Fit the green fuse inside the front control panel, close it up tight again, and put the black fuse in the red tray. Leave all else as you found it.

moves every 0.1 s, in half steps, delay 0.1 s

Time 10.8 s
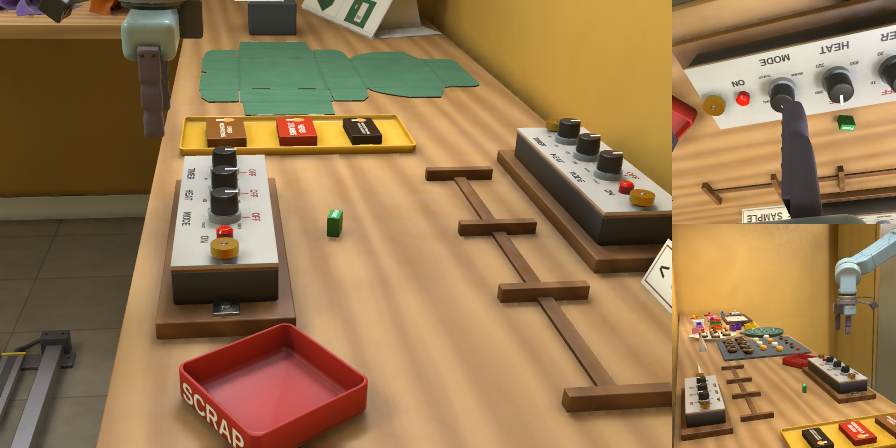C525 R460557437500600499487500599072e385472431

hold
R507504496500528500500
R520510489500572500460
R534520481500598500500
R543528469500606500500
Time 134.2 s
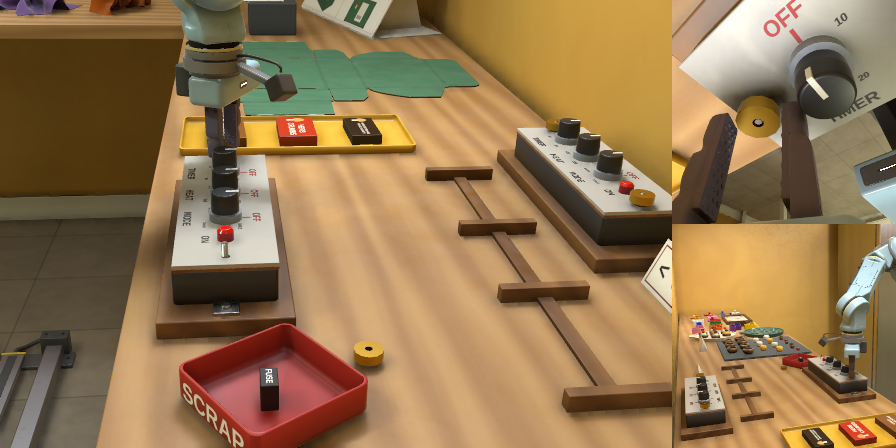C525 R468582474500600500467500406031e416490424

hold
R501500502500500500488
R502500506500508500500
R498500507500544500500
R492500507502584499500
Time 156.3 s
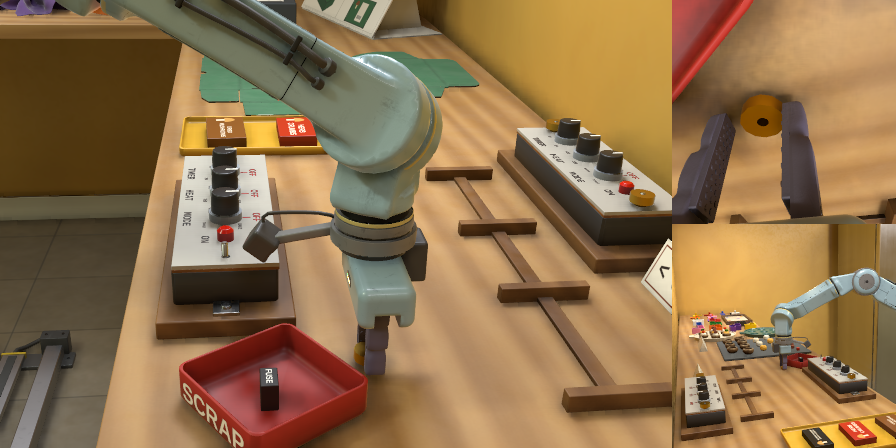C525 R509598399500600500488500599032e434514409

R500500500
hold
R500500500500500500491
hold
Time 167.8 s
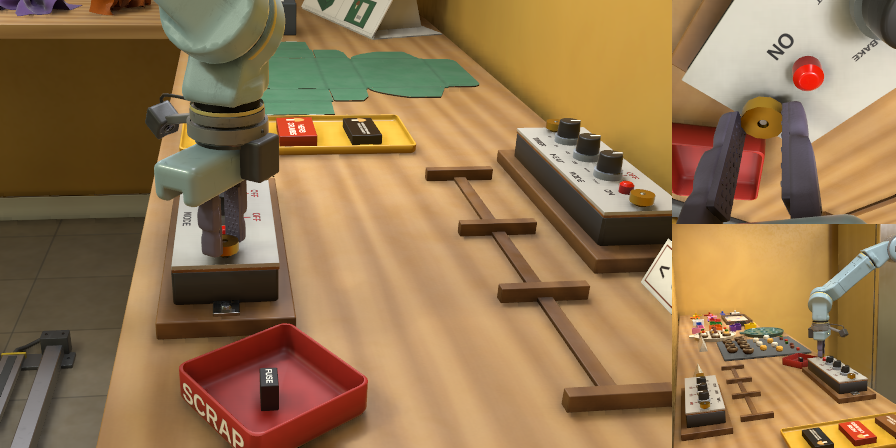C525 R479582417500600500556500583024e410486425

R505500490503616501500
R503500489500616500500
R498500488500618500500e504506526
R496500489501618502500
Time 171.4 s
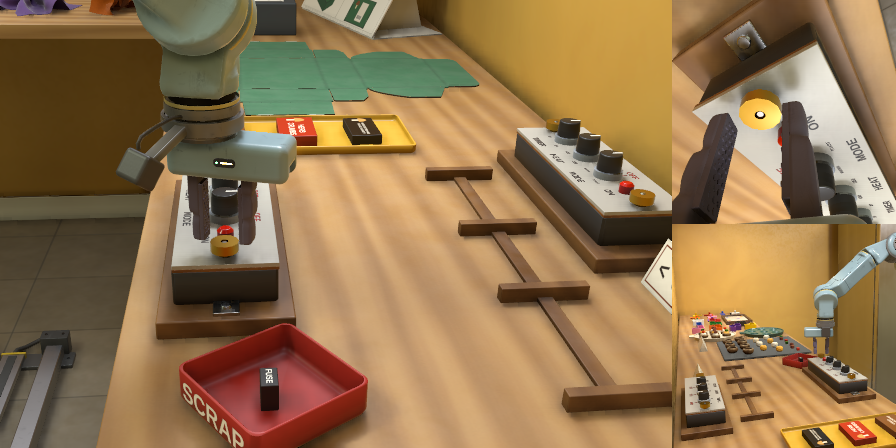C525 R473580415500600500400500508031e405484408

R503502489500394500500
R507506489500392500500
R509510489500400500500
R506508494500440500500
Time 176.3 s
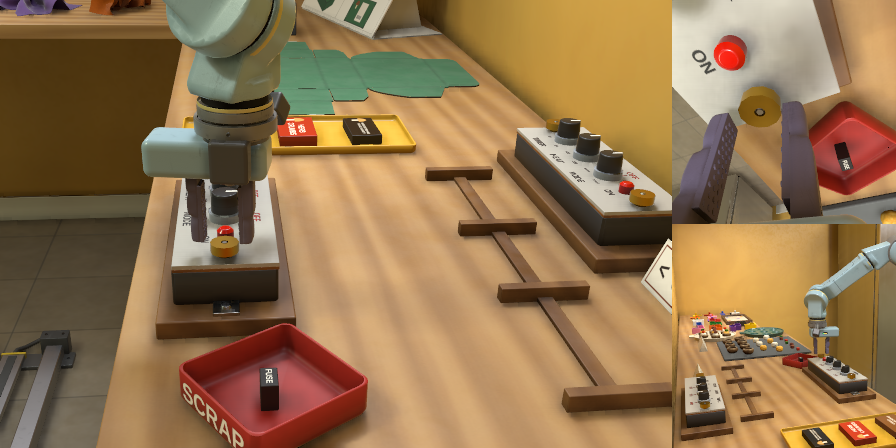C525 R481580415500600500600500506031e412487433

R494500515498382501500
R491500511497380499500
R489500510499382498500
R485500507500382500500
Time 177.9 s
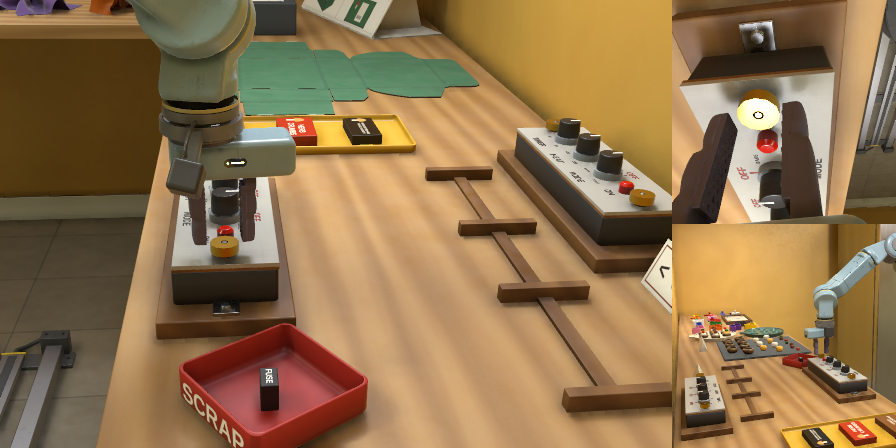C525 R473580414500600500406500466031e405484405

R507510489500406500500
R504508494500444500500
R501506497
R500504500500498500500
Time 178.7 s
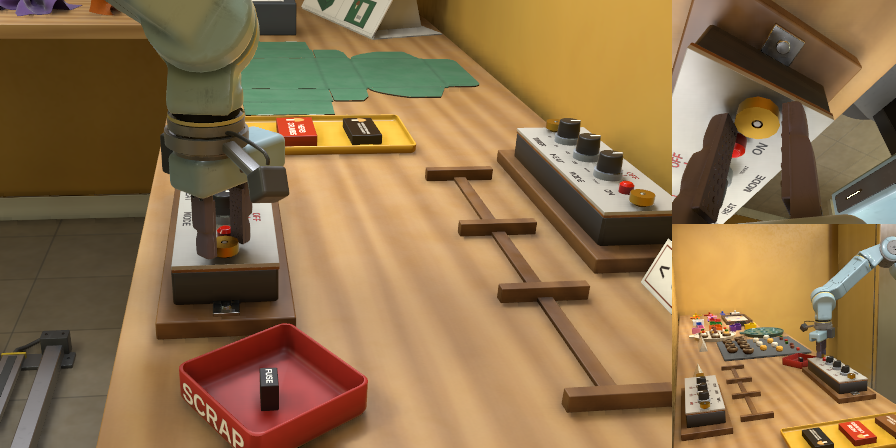C525 R474582412500600500438500421030e406488398

R504500505500508500500
R497500505502546499500
R494500508502586499500
R495500510500604500500
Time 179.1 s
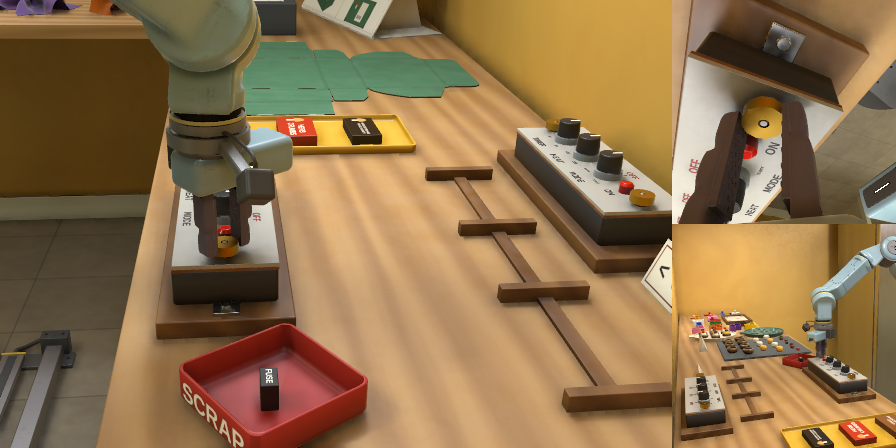C525 R475582413500600501422500438024e406488399

R496498512500608500492
R497498511500608500500
R500498513500608500500
R502498512501608502500
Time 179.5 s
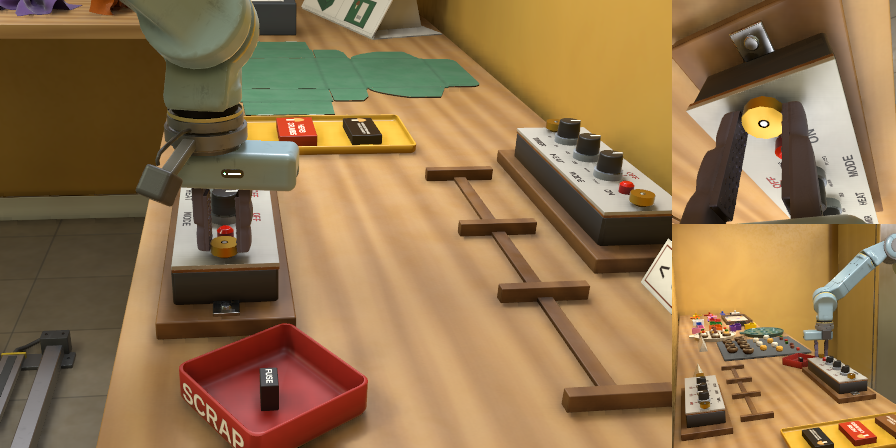C525 R474582415500600500401500514023e406485407

R504498511501612502500
R506498511500612500500
R507498508500612500500
R508498506503614501500
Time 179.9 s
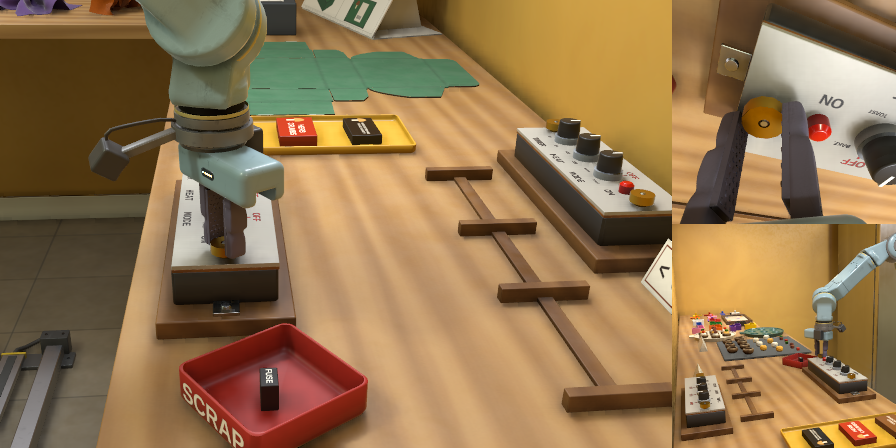C525 R475582417500600500443500582023e407484415

R510498505503616501500
R511498503501620502500
R510498499501618502500
R510498497503618501500
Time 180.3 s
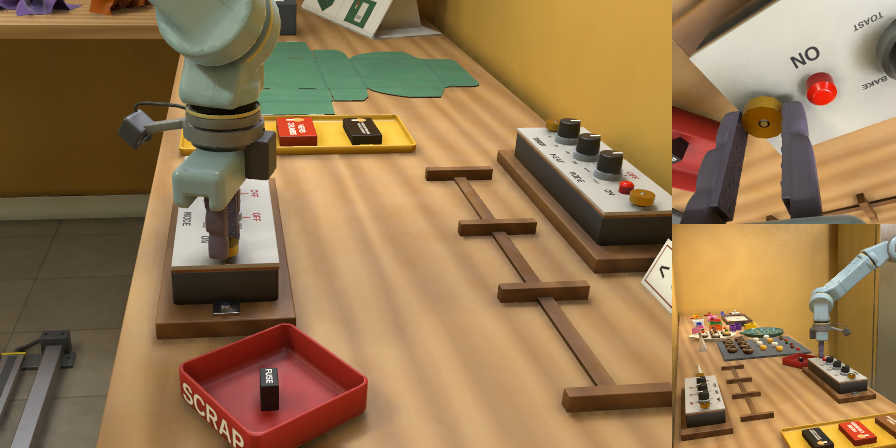C525 R478582418500600500527500596023e409485422

R508498493503618501500
R508498491503618501500
R505498490501620502500
R503498489501616502500
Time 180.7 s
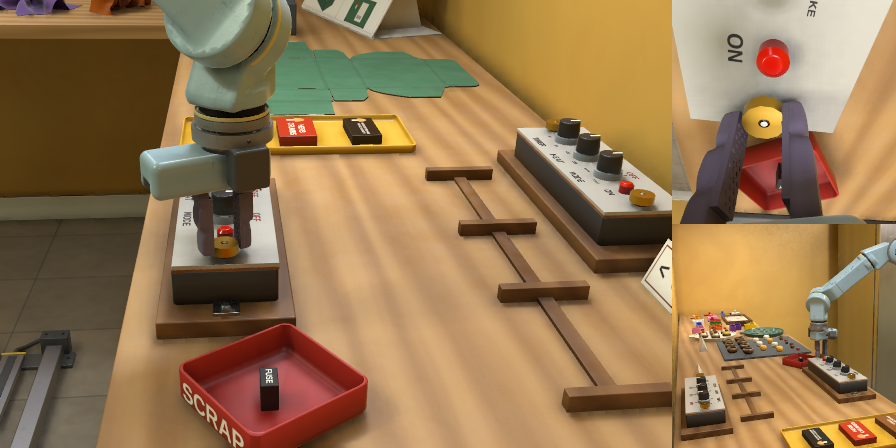C525 R480582416500600500592500539023e411487429

R499500490501618502500
R496500489501620502500
R494500489501616502500
R492500490501618502500
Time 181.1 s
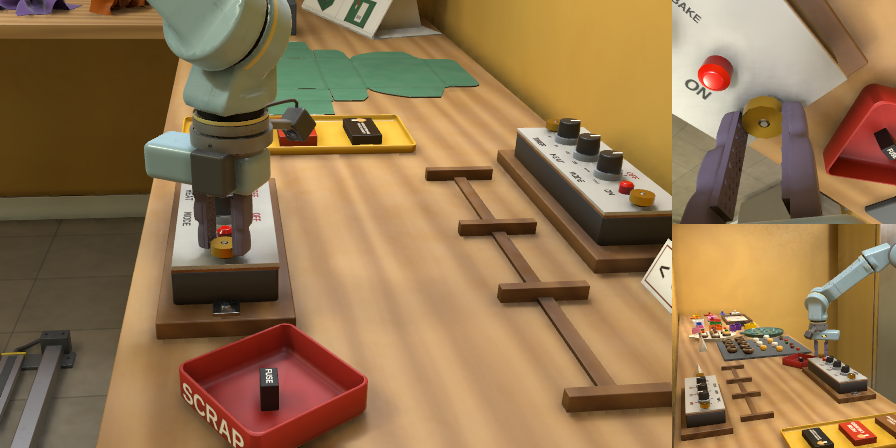C525 R479582413500600500588500452023e413488437

R489500493503618501500
R490500495503602501500
R493500498501558502500
R497500499
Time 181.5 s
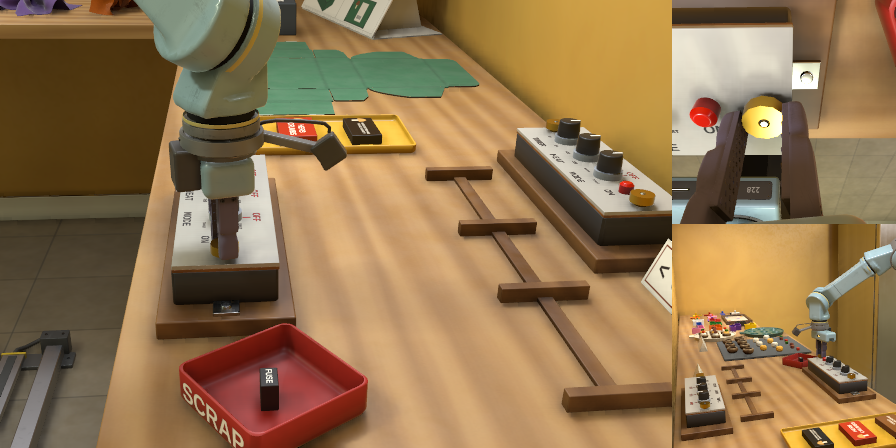C525 R478582412500600500528500404023e414491445

hold
hold
R501498496500500500510
R503498495500492500507
R506494498500450500500
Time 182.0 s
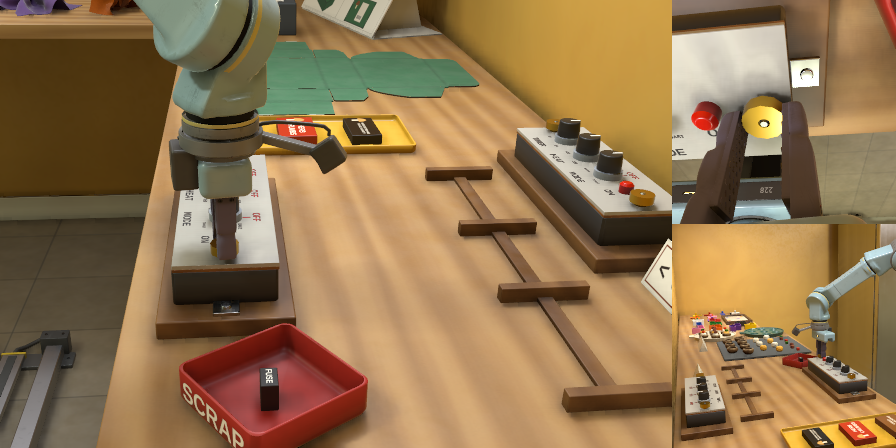C525 R478582412500600500525500403024e414491446

R510490505500406500500
R511490507500386500500
R511494509499382498500
R508496512499382498500
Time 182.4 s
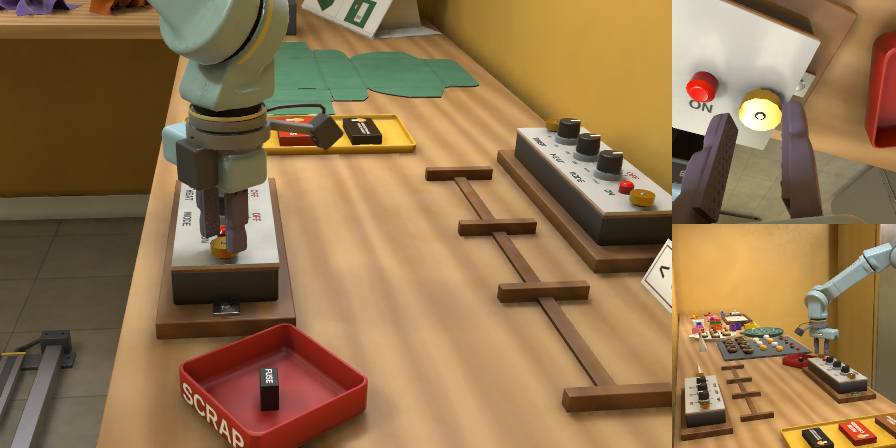C525 R479581412500600500575500434030e413489439

R504498513497382499500
R501500516498382501500
R497500516500382500500
R494500513500382500500
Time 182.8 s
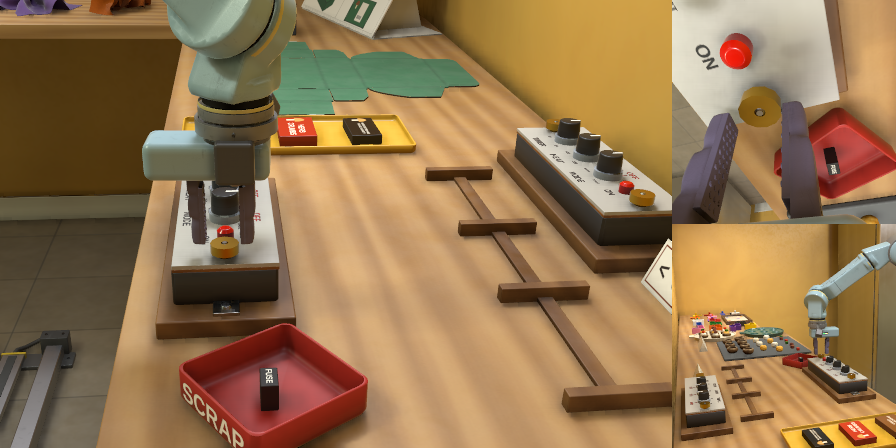C525 R480580415500600500599500516030e412487432

R491500511499382498500
R489500510499382498500
R485500507498384501500
R485500505498386501500
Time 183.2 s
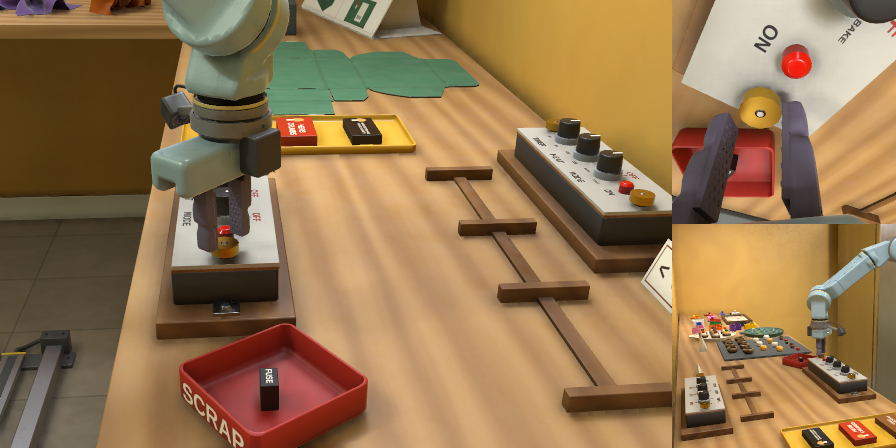C525 R479580418500600500548499588030e409485425

R486500502499386498500
R486500496499386498500
R485500494500386500500
R489500493500388500500e491500459
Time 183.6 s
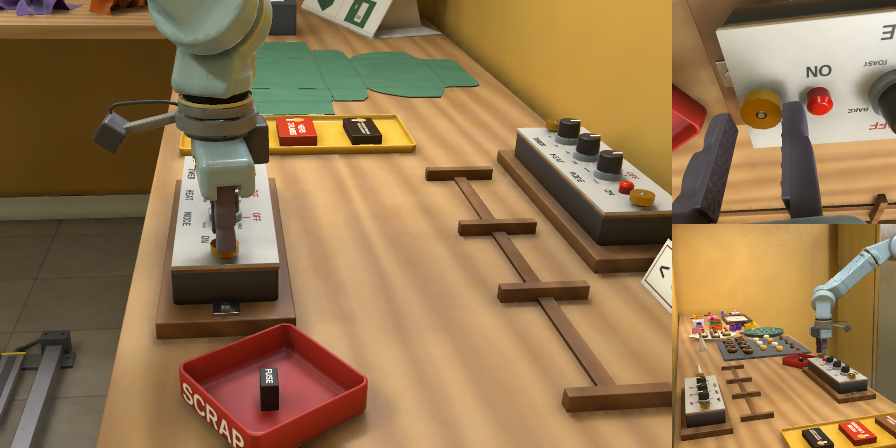C525 R476580418500600500465500594030e407484419

R490500489500388500500
R492502488500388500500
R496500487499394498500
R498500486499394498500
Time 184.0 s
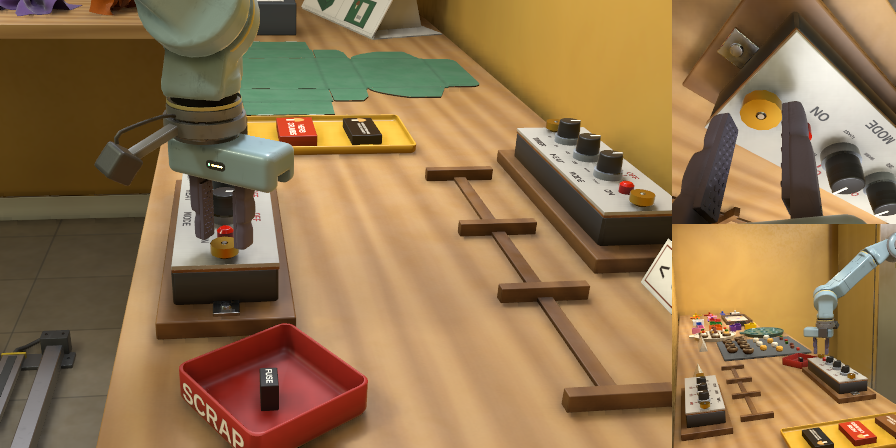C525 R473580416500600500407500536030e405484410

R500500487498392501500
R505502490498392501500
R507506489500392500500
R507510489500404500500
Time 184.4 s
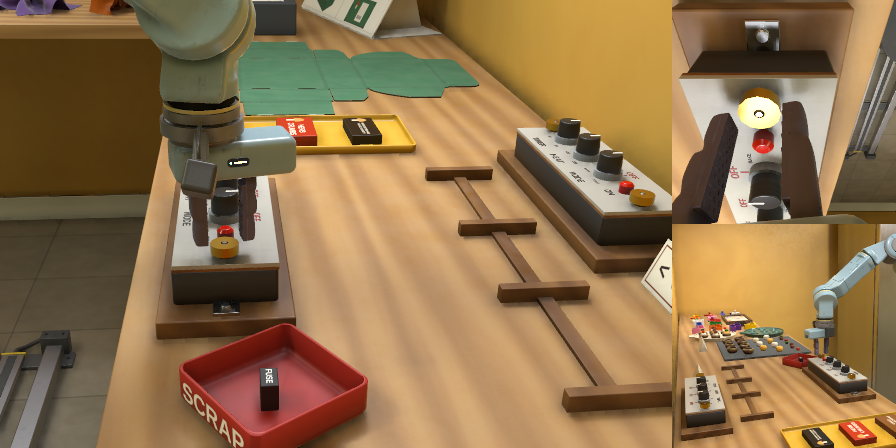C525 R474580413500600500410500457030e405485403

R504510494500442500500
R502506499
R500502500500498500500
hold
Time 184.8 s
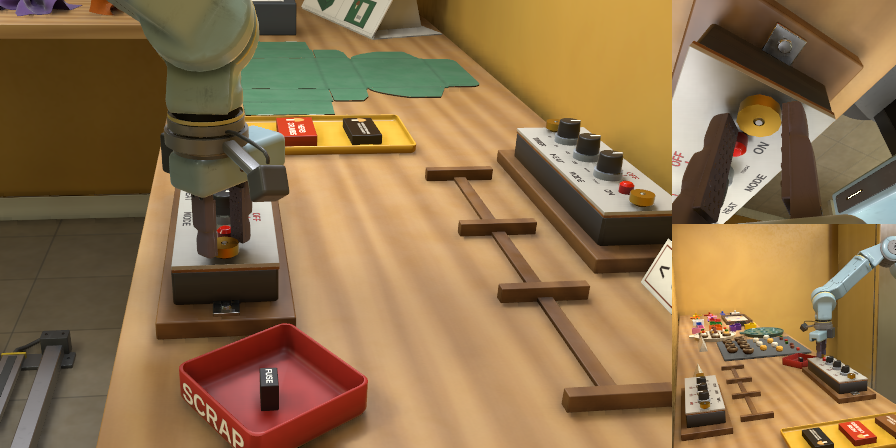C525 R475582412500600500438500421030e406488399

hold
R503500501500500500489
R503500503500508500500
R500502506500546500500
R494502508500586500500
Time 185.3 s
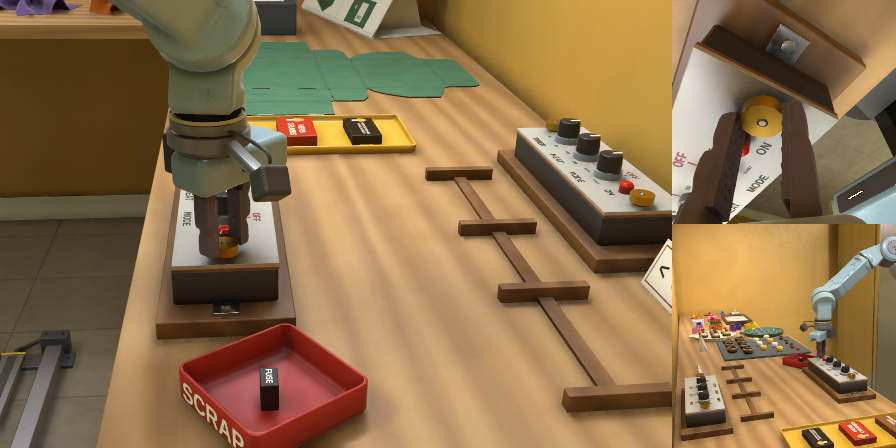C525 R475582413500600500437500423025e406488399

R495500510502604499500
R496500512502608499500
R499500511501608502490
R500500513501610502500
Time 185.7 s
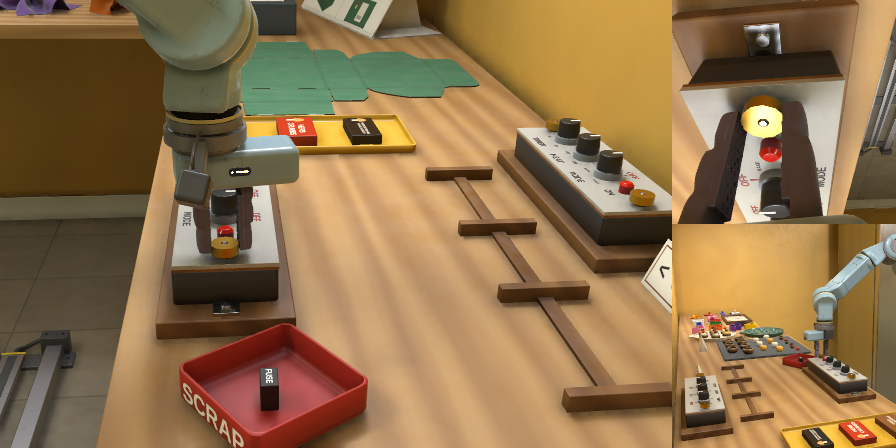C525 R474582414500600500401501483024e406485406

R504500511500612500500
R506500511500612500500
R508500510500612500500
R509500508501612502500
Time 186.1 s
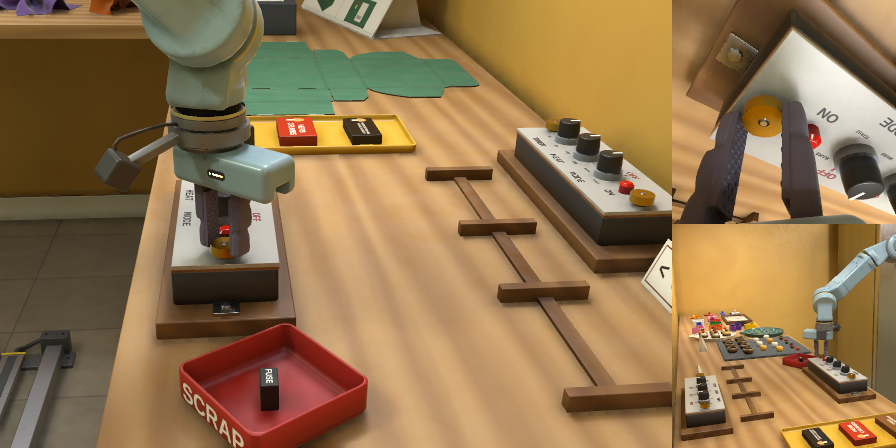C525 R475582417500600500422500563023e407484414

R510500505501612502500
R509500503500614500500
R511500501502618499500
R512500498503616501500
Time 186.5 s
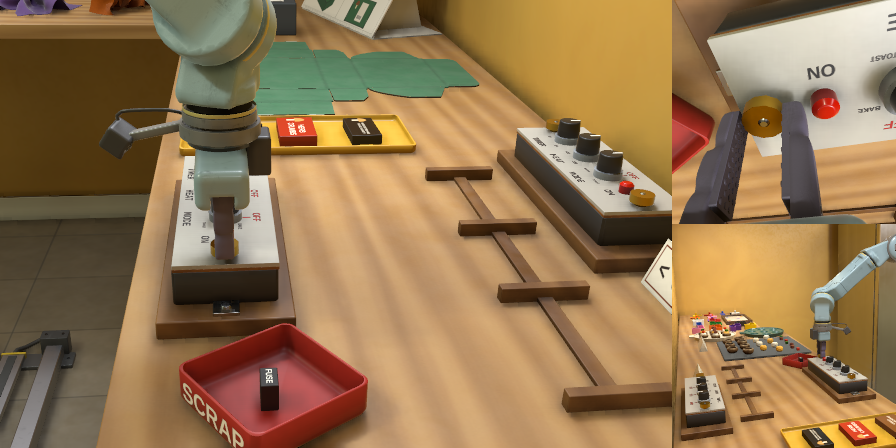C525 R477582418500600500497500600023e409485422

R510500497503606501500
R508500498500576500500
R503500497500548500500
R503500497500540500500
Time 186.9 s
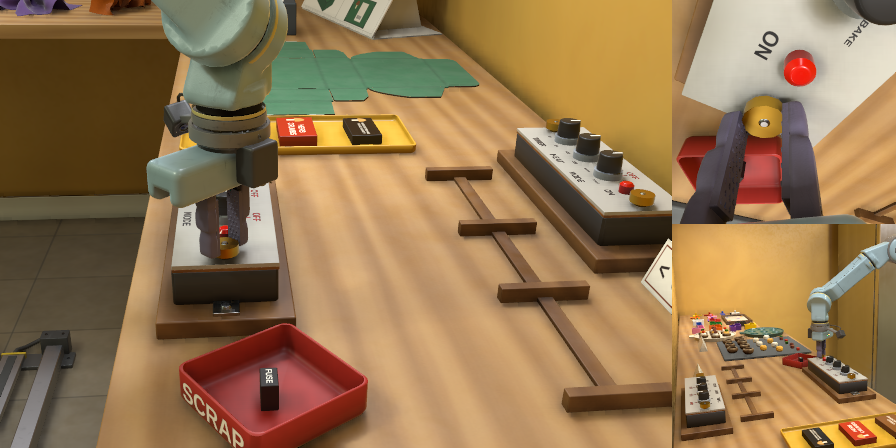C525 R479582417500600500566500575023e411486428

R503500497500538500500
R503500497500538500500
R503500497502550499500
R502500493503582501500
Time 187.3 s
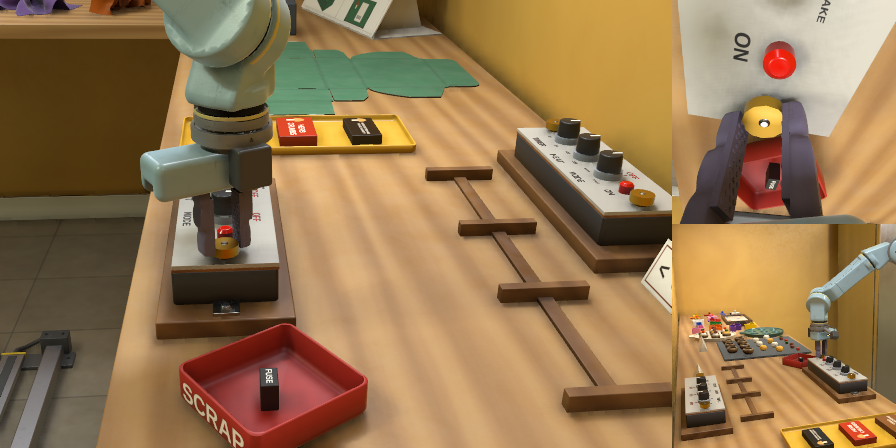C525 R479582416500600500585500552023e411487430

R501500489501608502500
R500500487501616502500
R496500489501616502500
R500500500500500500500
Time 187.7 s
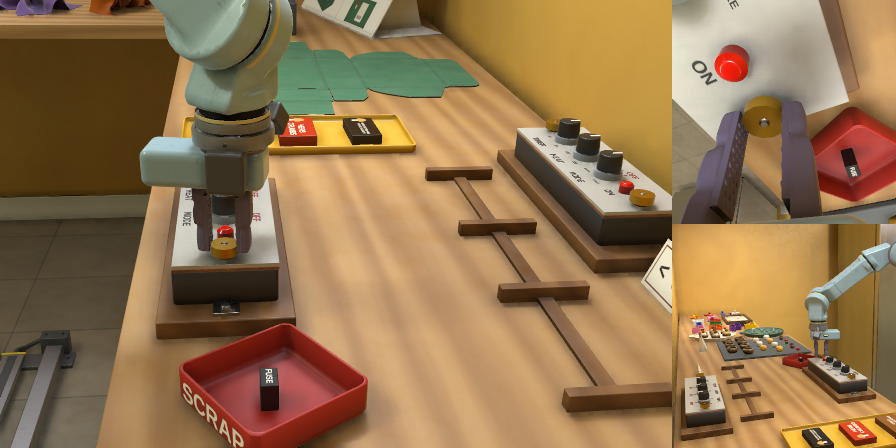C525 R480582414500600500598500482023e413488436

hold
hold
hold
hold
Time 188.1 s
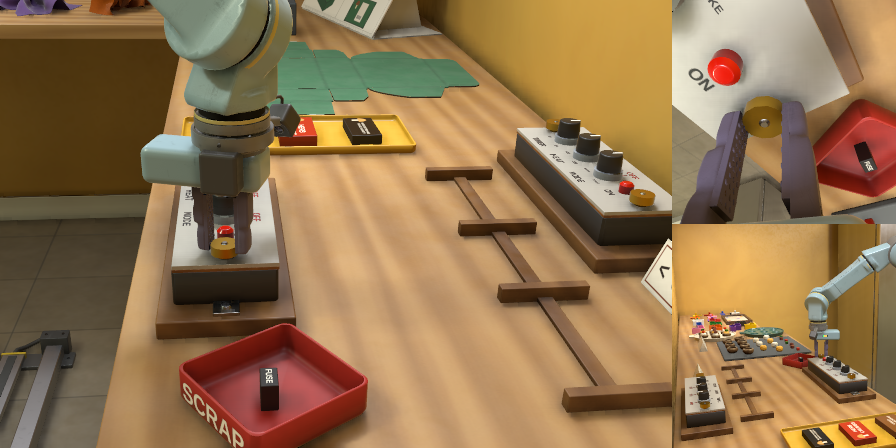C525 R480582414500600500598500481023e413488436

hold
R499500498500506500500
R499500498500512500500
R499500498500512500500
hold
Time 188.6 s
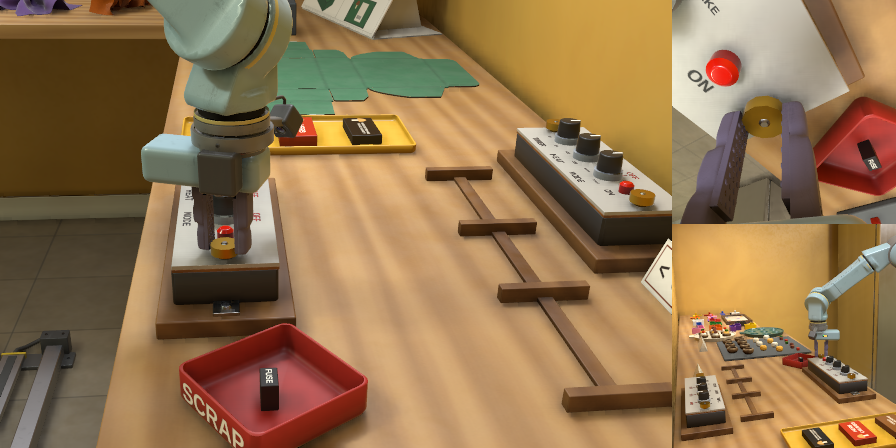C525 R480582414500600500597500477023e413488436

hold
R500500500500502500510
R500500500500502500505
hold
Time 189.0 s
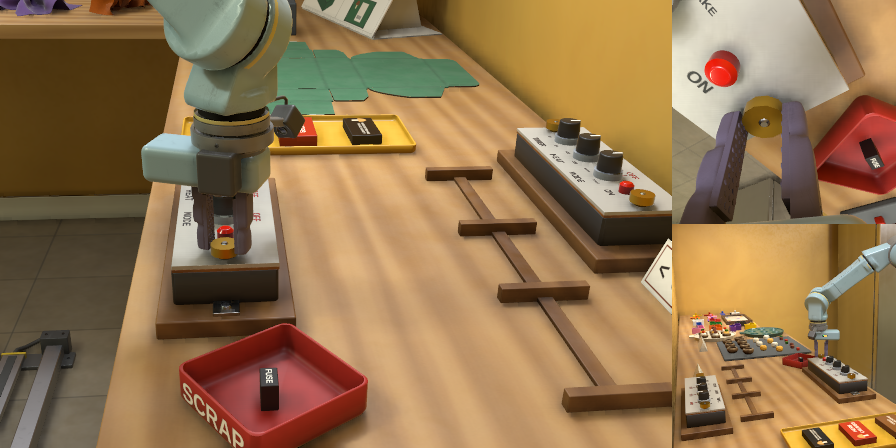C525 R480582414500600500597500476027e413488436

hold
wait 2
R501480502500482500500
R501458504500460500540
R494428508500436500540
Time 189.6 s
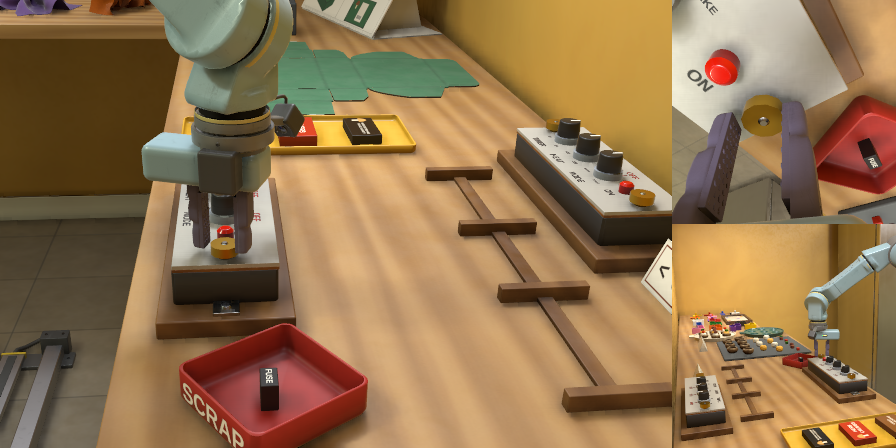C525 R480581414500600500598500480028e412488436

R482410516500416500540
R457400524499408498500
R432406531497406499500
R407430537498406501500
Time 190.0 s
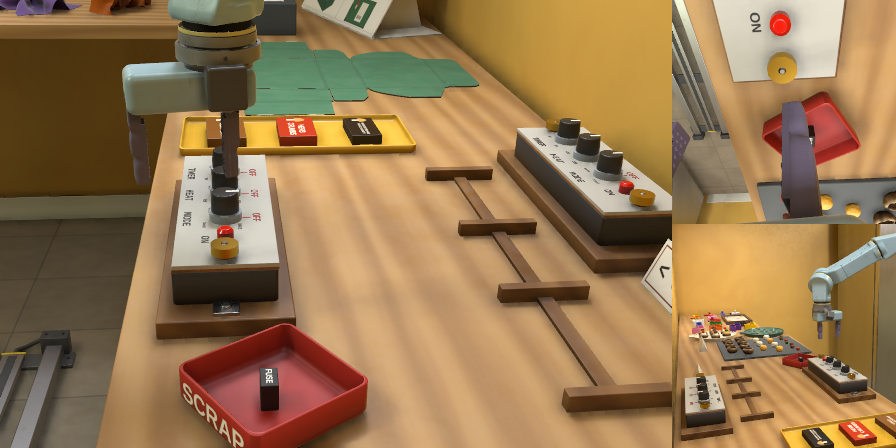C525 R475562418500600501593499538071e401479432

R394458537498406501500
R397482534500406500500
R413494529500406500500
R433500520498404501500
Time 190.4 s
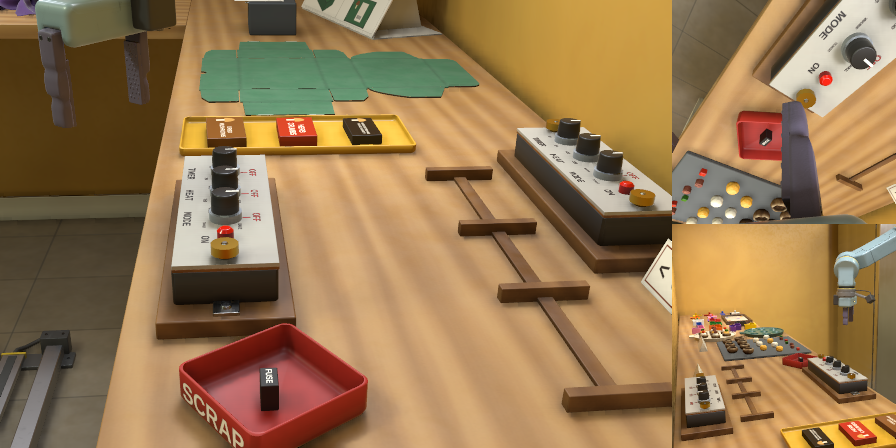C525 R454552425501600500546500589072e378470429

R454502513498410501500
R477502506501444502500
R492500502501482502500
hold
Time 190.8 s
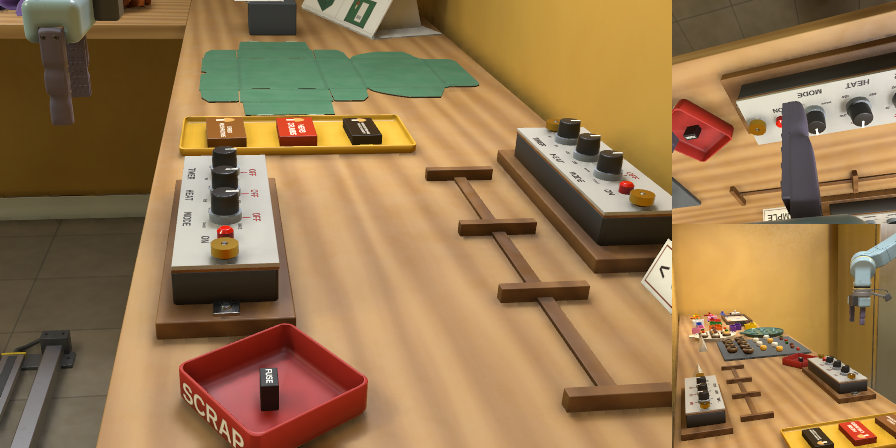C525 R444552428500600500487500599072e368467428

hold
hold
hold
hold
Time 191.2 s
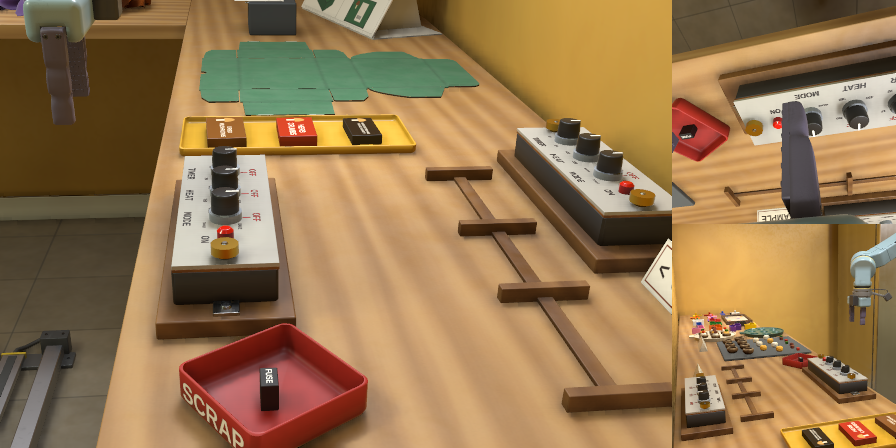C525 R443552428500600500486500599072e368467428

hold
hold
hold
hold
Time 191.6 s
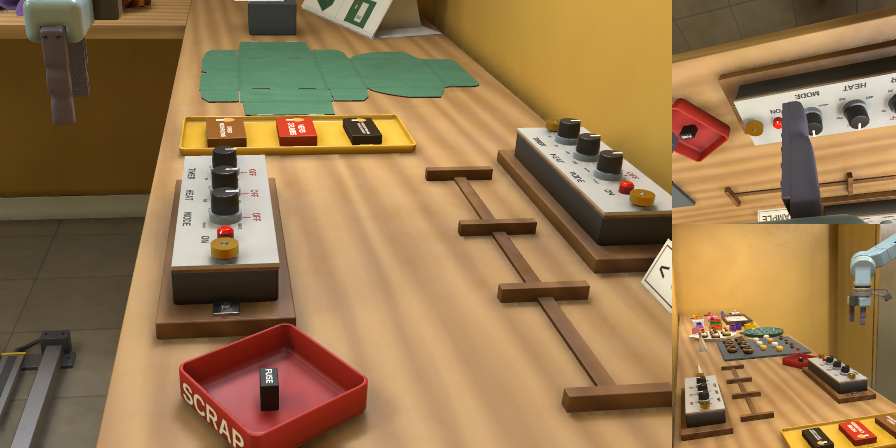C525 R443552428500600500487500599072e368467428

hold
hold
hold
hold
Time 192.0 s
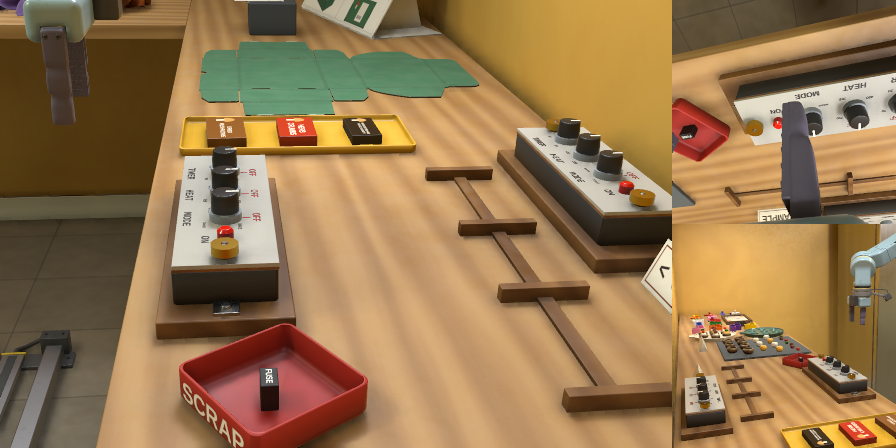C525 R443552428500600500487500599072e368467428

done
